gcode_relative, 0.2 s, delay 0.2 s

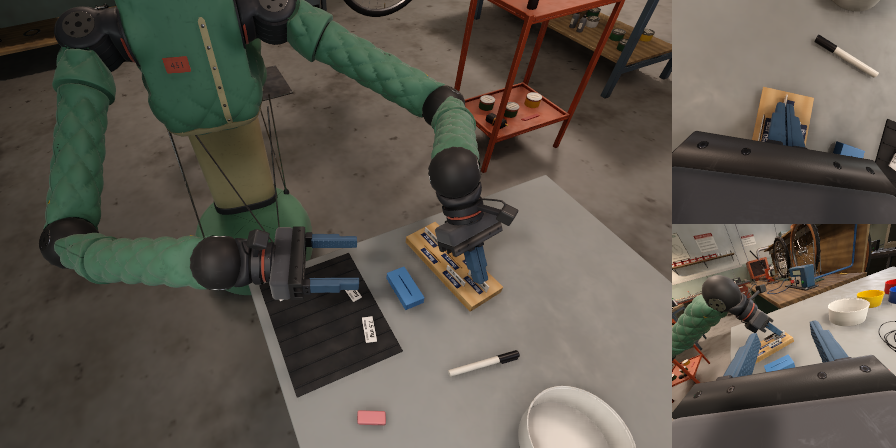R 910 223 172, 26 97 -5, 97 -26 0, 70. L 922 470 44, 52 15 -84, 27 -96 0, 0. Camera 1269 131 691, -64 13 -75, 26 96 -5

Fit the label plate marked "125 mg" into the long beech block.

T2 G91 G1 X0.0 Y-0.1 Z-3.2 A0.0 B0.0 C0.0 S0.1
